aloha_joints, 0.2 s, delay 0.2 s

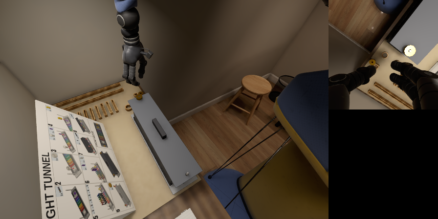R joints 107 71 -117 119 -77 -1 80, 597 -488 188, 1 0 -100, 56 83 1, 31, tips 0 -27 176, 15 26 178, -15 26 178. Torso joints 842. Base. Camera 549 94 663, -9 -62 -78, -99 13 1
[1.865, 1.245, -2.047, 2.072, -1.349, -0.023, 1.395, 0.20, 0.000, -0.027, 0.176, 0.015, 0.026, 0.178, -0.015, 0.026, 0.178, 0.842, 0.000, 0.000, 0.000]

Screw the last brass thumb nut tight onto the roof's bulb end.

[1.875, 1.285, -2.053, 2.027, -1.365, -0.023, 0.772, 0.21, 0.000, -0.028, 0.176, 0.015, 0.026, 0.178, -0.015, 0.026, 0.178, 0.841, 0.000, 0.000, 0.000]
